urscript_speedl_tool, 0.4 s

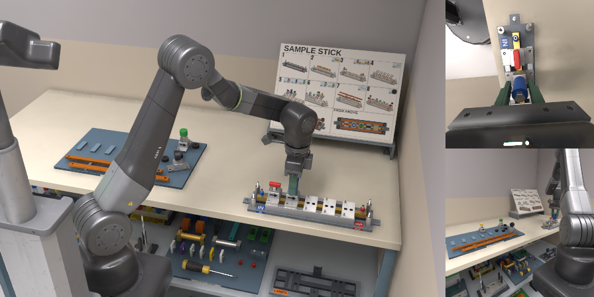R 198 849 1114, 0 100 0, 27 0 96, 36. Base. Camera 933, -1 54 84, 100 1 0

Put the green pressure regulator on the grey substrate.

speedl(in_tool([0.023, 0.011, -0.138, 0.00, 0.00, 0.00]), a=5)
rq_move(161)
set_base([0.000, 0.000, 0.000])
